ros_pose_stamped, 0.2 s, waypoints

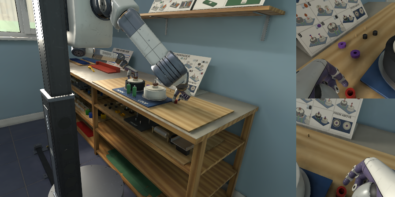R 499 -224 832, 0 44 -90, 100 0 0, 19, tips 15 23 124, 15 70 125, 6 44 74, -10 41 66, -22 39 60. L 517 255 831, -22 -38 -90, -87 50 0, 19, tips 15 -23 124, 15 -70 126, 6 -43 74, -10 -40 66, -21 -39 60. Base. Camera -333 -915 1208, 62 71 -33, 77 -64 5
right_pose: {position: {x: 0.4992, y: -0.2240, z: 0.8324}, orientation: {x: -0.687, y: -0.690, z: -0.159, w: 0.161}}
right_gripper: {position: 0.0192}
right_thumb: {thumb_x: 0.0150, thumb_y: 0.0227, thumb_z: 0.1241}
right_index: {index_x: 0.0154, index_y: 0.0703, index_z: 0.1251}
right_middle: {middle_x: 0.0062, middle_y: 0.0436, middle_z: 0.0739}
right_ring: {ring_x: -0.0098, ring_y: 0.0405, ring_z: 0.0661}
right_little: {little_x: -0.0215, little_y: 0.0391, little_z: 0.0597}
left_pose: {position: {x: 0.5174, y: 0.2552, z: 0.8315}, orientation: {x: 0.487, y: -0.844, z: 0.114, w: 0.196}}
left_gripper: {position: 0.0188}
left_thumb: {thumb_x: 0.0148, thumb_y: -0.0230, thumb_z: 0.1242}
left_index: {index_x: 0.0151, index_y: -0.0703, index_z: 0.1257}
left_middle: {middle_x: 0.0064, middle_y: -0.0433, middle_z: 0.0740}
left_ring: {ring_x: -0.0099, ring_y: -0.0404, ring_z: 0.0658}
left_little: {little_x: -0.0213, little_y: -0.0391, little_z: 0.0596}
base: {forward: 0.0000, left: 0.0000, turn_left: 0.000}

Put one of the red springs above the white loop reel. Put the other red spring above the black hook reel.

right_pose: {position: {x: 0.4993, y: -0.2216, z: 0.8286}, orientation: {x: -0.688, y: -0.689, z: -0.160, w: 0.160}}
right_gripper: {position: 0.0106}
right_thumb: {thumb_x: 0.0149, thumb_y: 0.0307, thumb_z: 0.1241}
right_index: {index_x: 0.0154, index_y: 0.0633, index_z: 0.1251}
right_middle: {middle_x: 0.0062, middle_y: 0.0437, middle_z: 0.0738}
right_ring: {ring_x: -0.0098, ring_y: 0.0406, ring_z: 0.0661}
right_little: {little_x: -0.0213, little_y: 0.0391, little_z: 0.0598}
left_pose: {position: {x: 0.5159, y: 0.2531, z: 0.8276}, orientation: {x: 0.487, y: -0.844, z: 0.114, w: 0.196}}
left_gripper: {position: 0.0111}
left_thumb: {thumb_x: 0.0148, thumb_y: -0.0275, thumb_z: 0.1242}
left_index: {index_x: 0.0151, index_y: -0.0648, index_z: 0.1257}
left_middle: {middle_x: 0.0064, middle_y: -0.0433, middle_z: 0.0741}
left_ring: {ring_x: -0.0099, ring_y: -0.0406, ring_z: 0.0657}
left_little: {little_x: -0.0207, little_y: -0.0393, little_z: 0.0597}
base: {forward: -0.0001, left: 0.0000, turn_left: 0.000}
